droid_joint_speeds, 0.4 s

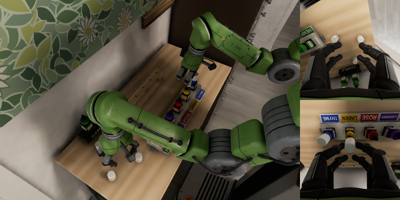R joints -20 -21 36 102 121 143 52, 398 -90 150, 12 0 -99, -2 100 0, 22, tips 18 -19 147, 18 20 146, -18 13 145, -18 -13 145. L joints 21 -2 19 99 110 159 -23, 426 328 139, 0 0 -100, 38 92 0, 42, tips 19 29 147, 18 -29 147, -18 -28 146, -18 29 146. Torso joints 839. Base. Camera 208 511 763, 32 -53 -78, -84 -54 2

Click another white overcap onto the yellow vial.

[-0.03, -0.01, -0.19, 0.14, 0.17, -0.28, 0.23, 0.94, 0.000, 0.003, 0.000, 0.000, 0.000, 0.000, 0.000, 0.001, 0.001, 0.000, 0.003, 0.001, 0.00, 0.00, 0.00, 0.00, 0.00, 0.00, 0.00, 0.66, 0.000, 0.000, 0.000, 0.000, 0.000, 0.000, 0.000, 0.000, 0.000, 0.000, 0.000, 0.000, 0.000, 0.000, 0.000, 0.000]
